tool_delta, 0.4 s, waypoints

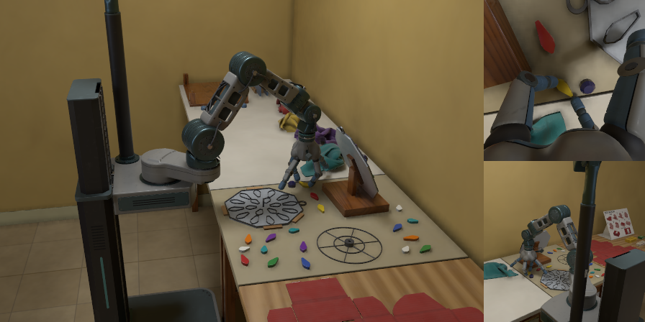R 227 860 1706, 0 100 0, -69 0 73, 41, tips 0 -29 157, 124 0 138, 0 31 157, -124 0 138. Base. Camera 884, 0 42 91, 100 0 0

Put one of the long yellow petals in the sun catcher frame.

R499500505500500500480t500506498i496500503m500491497r504500503 B500500500
